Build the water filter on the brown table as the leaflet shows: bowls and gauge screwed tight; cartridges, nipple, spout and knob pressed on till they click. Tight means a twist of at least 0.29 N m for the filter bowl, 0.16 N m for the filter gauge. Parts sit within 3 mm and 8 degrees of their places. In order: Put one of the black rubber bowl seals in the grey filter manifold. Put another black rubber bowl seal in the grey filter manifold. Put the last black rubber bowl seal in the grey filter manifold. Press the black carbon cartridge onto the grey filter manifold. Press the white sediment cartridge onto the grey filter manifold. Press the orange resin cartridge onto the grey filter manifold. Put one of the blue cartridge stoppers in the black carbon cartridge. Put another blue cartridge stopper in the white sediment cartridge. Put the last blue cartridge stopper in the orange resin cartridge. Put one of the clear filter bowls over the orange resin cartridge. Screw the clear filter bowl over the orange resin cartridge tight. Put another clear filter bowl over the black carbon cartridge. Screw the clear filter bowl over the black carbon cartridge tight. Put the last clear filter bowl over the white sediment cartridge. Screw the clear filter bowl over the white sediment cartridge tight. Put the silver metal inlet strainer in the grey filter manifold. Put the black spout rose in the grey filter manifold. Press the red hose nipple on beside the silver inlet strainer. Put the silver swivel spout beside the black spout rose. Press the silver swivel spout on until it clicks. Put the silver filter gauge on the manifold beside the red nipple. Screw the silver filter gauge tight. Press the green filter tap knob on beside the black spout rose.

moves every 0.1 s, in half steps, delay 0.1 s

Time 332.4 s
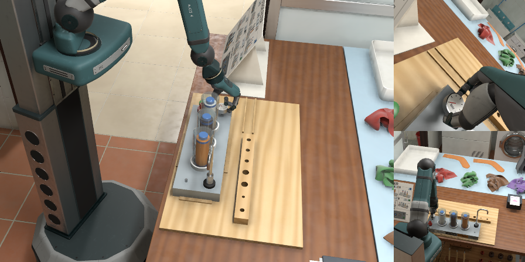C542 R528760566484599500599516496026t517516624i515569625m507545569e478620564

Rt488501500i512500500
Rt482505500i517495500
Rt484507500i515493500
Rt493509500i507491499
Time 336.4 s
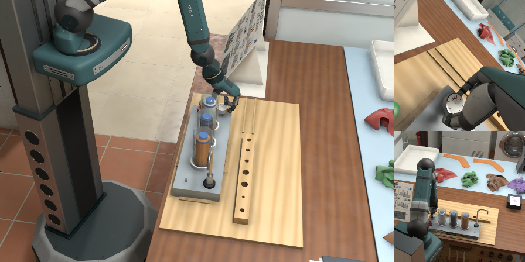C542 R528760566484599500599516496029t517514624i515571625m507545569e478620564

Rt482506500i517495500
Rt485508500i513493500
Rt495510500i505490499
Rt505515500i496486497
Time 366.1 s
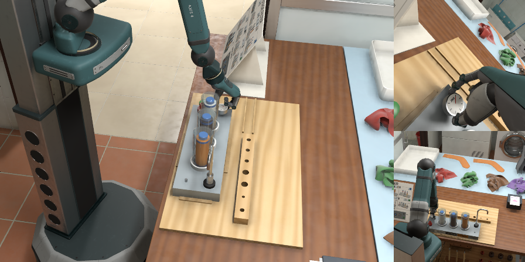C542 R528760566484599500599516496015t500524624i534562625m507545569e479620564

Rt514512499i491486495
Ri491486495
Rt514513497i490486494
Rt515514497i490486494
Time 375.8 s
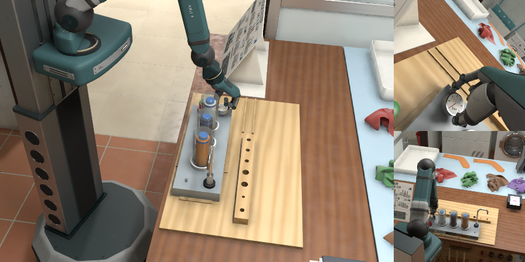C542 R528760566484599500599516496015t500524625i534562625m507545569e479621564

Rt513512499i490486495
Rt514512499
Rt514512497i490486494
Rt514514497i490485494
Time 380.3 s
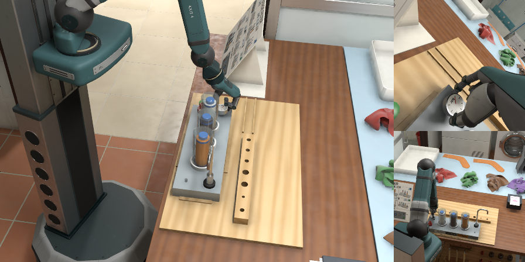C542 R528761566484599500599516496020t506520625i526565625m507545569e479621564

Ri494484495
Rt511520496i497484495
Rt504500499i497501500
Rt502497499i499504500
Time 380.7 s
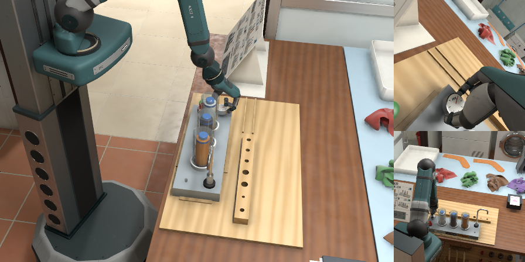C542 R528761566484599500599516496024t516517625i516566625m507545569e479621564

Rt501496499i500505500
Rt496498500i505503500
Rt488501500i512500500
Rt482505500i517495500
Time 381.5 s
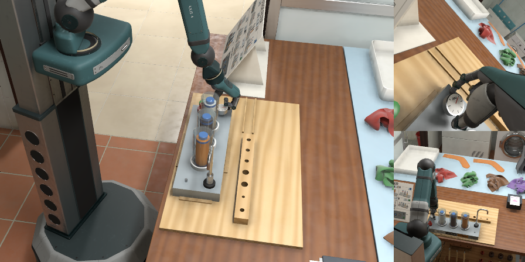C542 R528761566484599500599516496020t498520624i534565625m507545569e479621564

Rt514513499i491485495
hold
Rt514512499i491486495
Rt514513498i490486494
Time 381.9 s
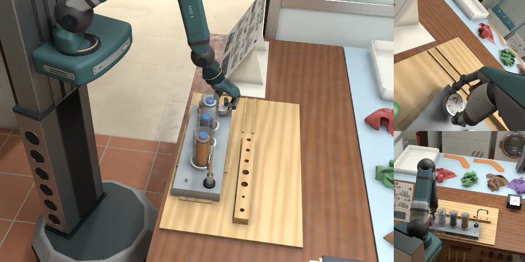C542 R528761566484599500599516496015t502523625i532562625m507545569e479621564

Rt515514497i490486494
Rt515515497i491486494
Rt515516496i492485494
Rt514518496
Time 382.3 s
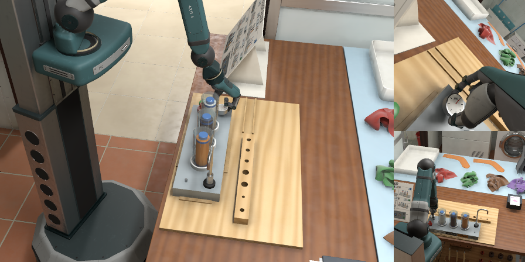C542 R528761566484599500599516496021t507519625i525565625m507545569e479621564

Ri496484495
Rt505501499i496501500
Rt503498499i497503500
Rt502497499i499505500
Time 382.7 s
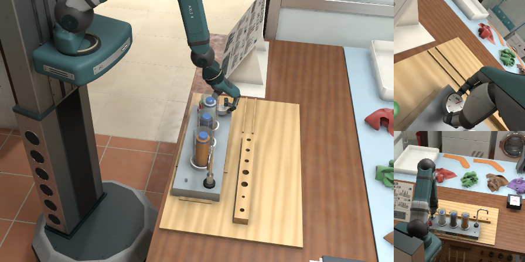C542 R528761566484599500599516496024t516517625i516567625m507545569e479621564

Rt498498500i502503500
Rt491499500i509501500
Rt484503500i516497500
Rt482507500i517494500
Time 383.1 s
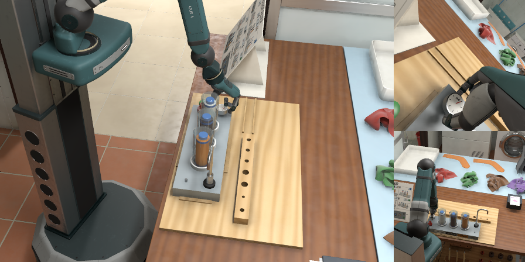C542 R528761566484599500599516496030t515514624i518571625m507545569e479621564

Rt488508500i510492499
Rt499512500i501489498
Rt508516499i493485496
Rt511518498i490483495
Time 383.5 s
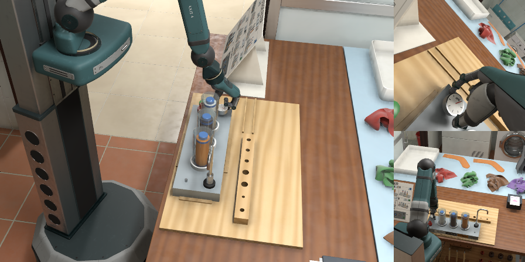C542 R528761566484599500599516496017t498522624i534563624m507545569e479621564

Rt514512500i491486496
Rt514511499
Rt515511499i491486495
Rt515513497i491486494
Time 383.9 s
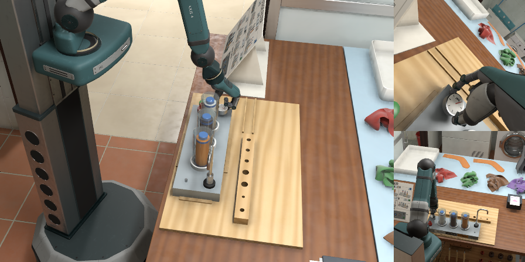C542 R528760566484599500599516496016t501524625i531563625m507545569e479621564

Rt516514497i491486494
Rt516516496i492485494
Rt515517496i493485494
Rt514518496i494484495
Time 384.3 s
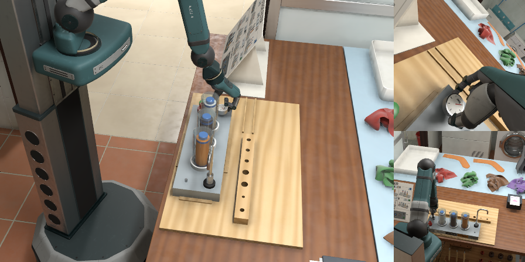C542 R528761566484599500599516496021t508519625i524565625m507545569e479621564

hold
Rt505500499i496502500
Rt503497499i499505500
Rt501496500i501505500
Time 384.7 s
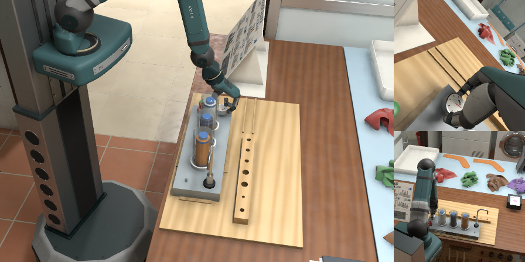C542 R528761566484599500599516496024t516517625i515567625m507545569e479621564

Rt495498500i507503500
Rt486501500i513499500
Rt482506500i517494500
Rt485508500i513492500
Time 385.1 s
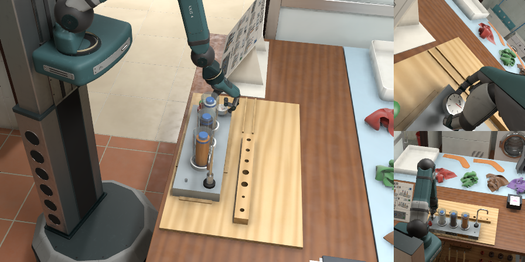C542 R528761566484599500599516496030t512514624i522571625m507545569e479621564

Rt495510500i505490499
Rt505515499i496486497
Rt511518498i491483495
Rt514512500i491485496
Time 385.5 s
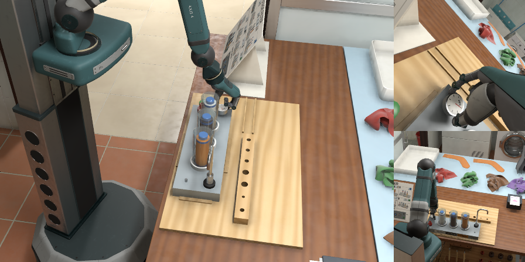C542 R528761566484599500599516496015t500524624i534562625m507545569e479621564

Rt513511499
Rt514512499i490486495
Rt514513498i489486494
Rt515514497
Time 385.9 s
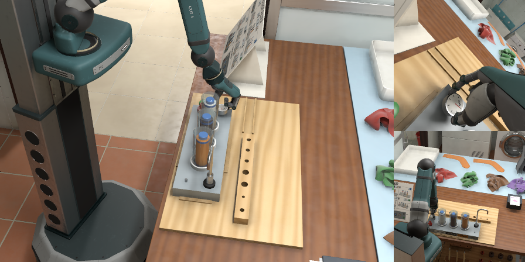C542 R528760566484599500599516496016t502523625i532562625m507545569e479621564

Rt515515497i491486494
Rt515517496i493485494
Rt514518496i493485494
Rt512519496
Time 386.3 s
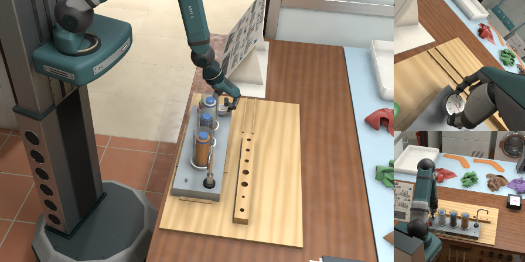C542 R528761566484599500599516496023t510518625i522565625m507545569e479621564

Rt505501500i496501500
Rt503498499i499504500
Rt501496499i499505500
Rt497497500i504503500
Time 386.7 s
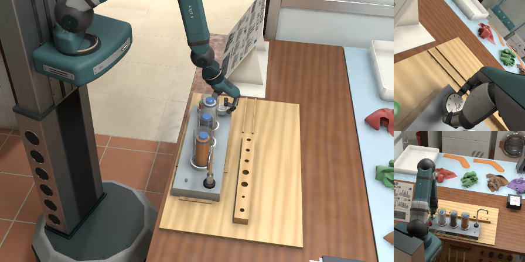C542 R528761566484599500599516496026t517516625i515568625m507545569e479621564

Rt490500500i511500500
Rt483504500i516496500
Rt483507500i516493500
Rt490509500i508492500
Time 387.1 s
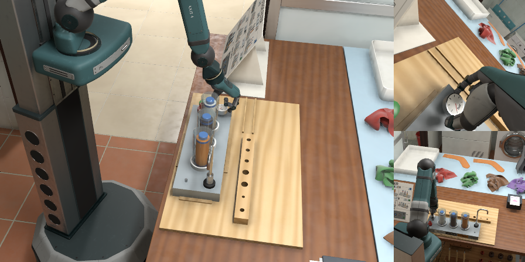C542 R528761566484599500599516496028t508515625i525570625m507545569e479621564

Rt501513500i499488498
Rt509517499i492484496
Rt511517498i490483495
R498500499t514512499i491486495
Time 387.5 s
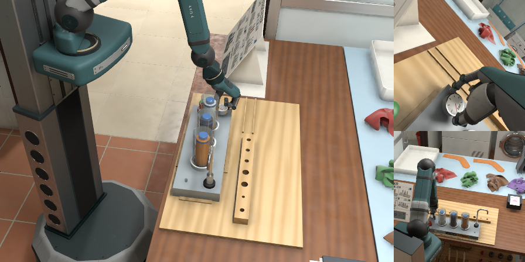C542 R528761566484599500599516496015t500524625i533562625m507545569e479621564

Rt514511499
Rt515512498i491486494
Rt515513497i491486494
Rt515514497i490486494
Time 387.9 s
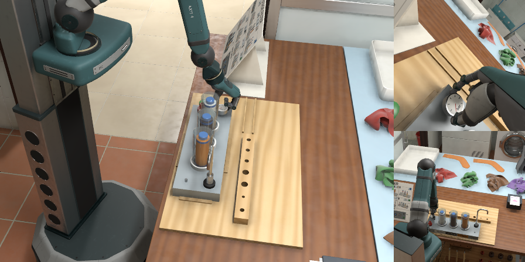C542 R528761566484599500599516496017t503522625i530563625m507545569e479621564

Rt515516496
Rt514517496i493484494
Rt512519496i495484495
hold
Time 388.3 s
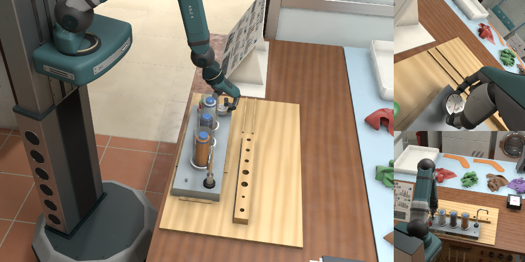C542 R528761566484599500599516496023t512518625i520566625m507545569e479621564

Rt504513497i499489497
Rt504502499i500499499
Rt504496500i500505500
hold
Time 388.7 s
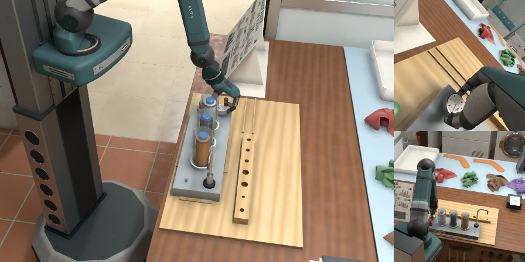C542 R528761566484599500599516497025t514517624i515567625m507545569e479621564

Rt501497500
Rt499499500i501501500
Rt498499500i502500500
Rt500501500i499500500
Rt500502500i499502500m500499503
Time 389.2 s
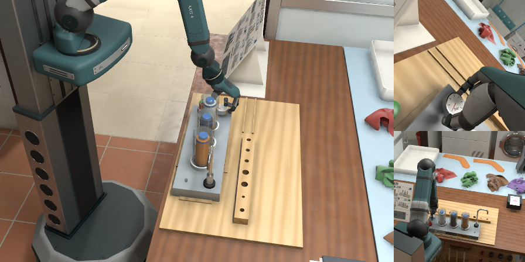C542 R528761566484599500599516496030t517513625i516571625m507545569e479621564

Rt499504500i499504501m500499504
Ri500504501m500499504
Rt498506500i500496501m500499503
Rt499501500i500495500
Ri500494500
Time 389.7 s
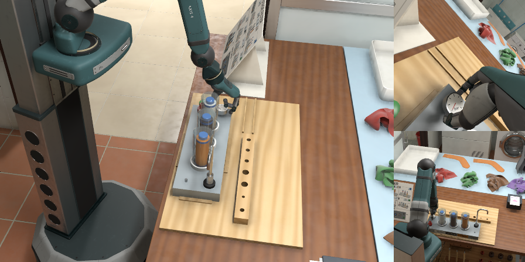C542 R528761566484599500599516496028t516517625i515574626m507544574e479621564

Ri500493500
hold
Rt500505499i501496499
Rt500512498i501492497m500500498
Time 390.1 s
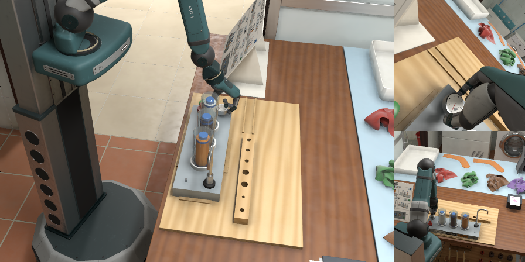C542 R528761566484599500599516496025t516516625i515568626m507543574e479621564

Rt501517497i502486496m500500497
R500500500t501518497i502484495
Rm500500497
Ri502484496m500500497
Rm500500497
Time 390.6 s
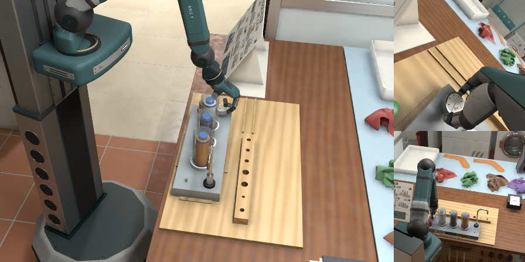C542 R528761565484599500599516496023t516518624i515567625m507544571e479621564

Rm500500497
hold
Rm500500497
hold
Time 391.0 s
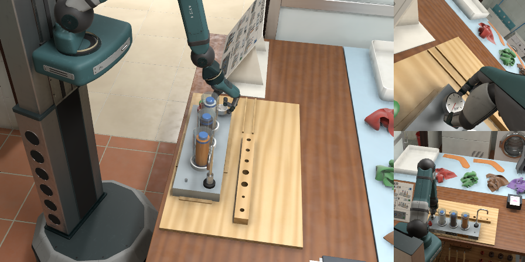C542 R528761566484599500599516496023t516518624i515567625m507544567e479621564

Rt500518497m500500497
hold
hold
Rm500501498
hold
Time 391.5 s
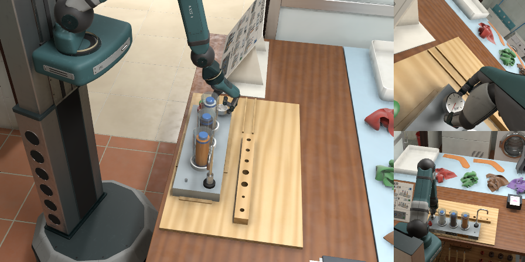C542 R528761566484599500599516496023t515518625i515568625m507544563e479621564

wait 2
Rt500509499i501492498m500500501
Rt500496500i500504500m500500503
Rt498495500i502505500
Rt492497500i508503500m500499503
Rt485502500i515498500
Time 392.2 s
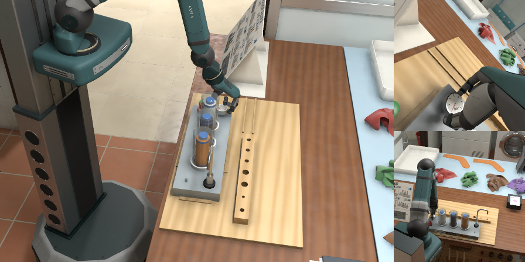C542 R528761566484599500599516496029t515514625i516571625m507545565e479621564

Rt482507500i517493500m500500502
Rt487509500i512492500m500500502
Rt497512500i502489499
Rt508516500i494485497
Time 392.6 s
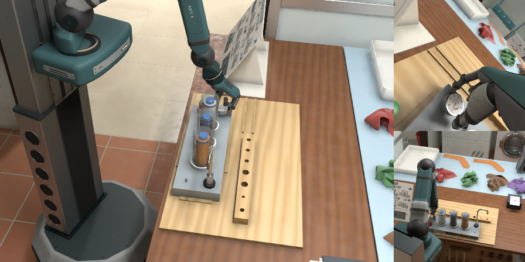C542 R528761566484599500599516496019t496520625i534565626m507544568e479621564

Rt512517499i490482495m500500501
Rt514511500i491485496
Ri491486495
Rt515510499i490486494
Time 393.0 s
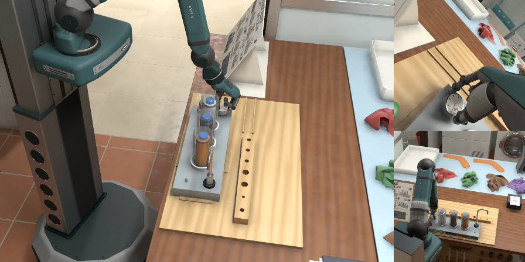C542 R528761566484599500599516496012t498526625i532562626m507544569e479621564

Rt516510498i490486494
Rt518511498i490486494m500500501
Rt519512498i491486495
Rt520513498i493486495
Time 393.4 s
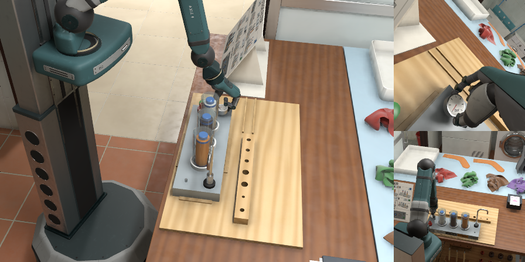C542 R528761566484599500599516497017t499522623i524564626m507544569e479621564

Rt520515498i494485495
Rt520516497i496485495
Rt515513498i497487496
Rt515504500i498496498
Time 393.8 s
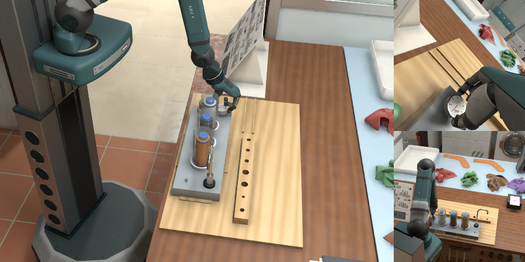C542 R528761567485599500599515497019t501521623i516565625m507544570e479621565

Rt515494501i499505500
Rt514493501i499506500
Rt508496501
hold
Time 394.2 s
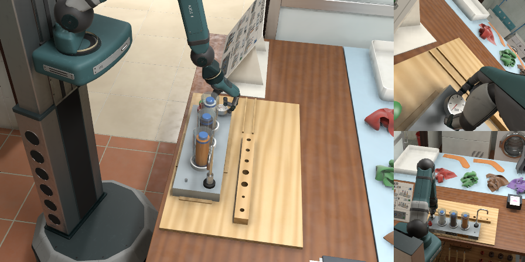C542 R528761566484599500599516497028t514514624i515571625m507544570e479621564

Ri500501500
hold
Rt500501500i500501500m500500501
Rt500504500i501503500m499500504
Ri501504500m499500505
R500494500t499498500i500508500
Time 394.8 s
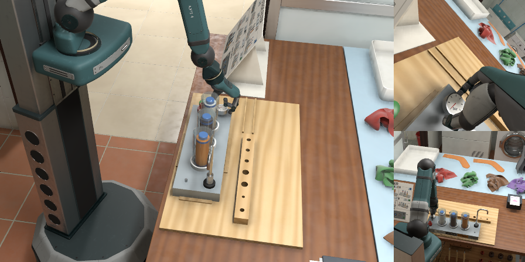C542 R528761566484599500599516496029t515514625i515573625m507544571e479621564

R499470502t500497500
R491450511499498497500
R469462537501490491500
R448490565501484487500
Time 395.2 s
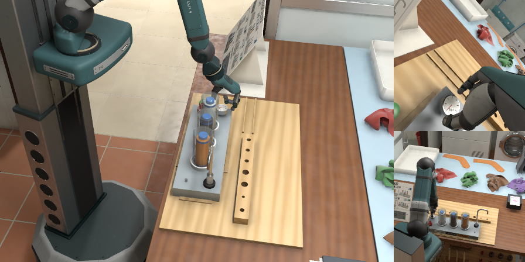C542 R528755566485599500599515497034t515513625i515581625m506544575e475616565

R440520578500480484500
R441534577502480485500
R451536564503482488500
R462528549502486489500
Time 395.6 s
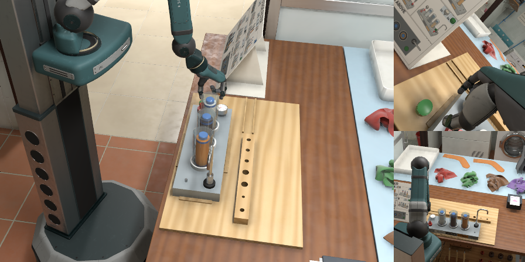C542 R517757580495600499599505510035t515513625i515581625m506544575e475616573

R478516529
R493506512501498498500
hold
hold
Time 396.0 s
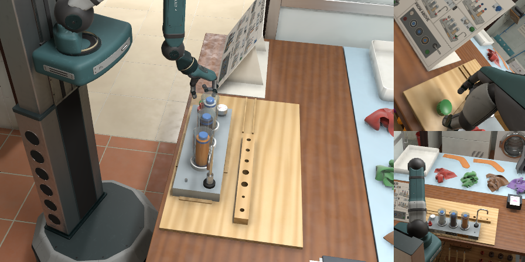C542 R512761587500600500599500516035t515513625i515581625m506544575e478620577

hold
R500502500t500503500i500499500
R500518500t500506500i500495500
R499536502
R501542503t499505500i500495500
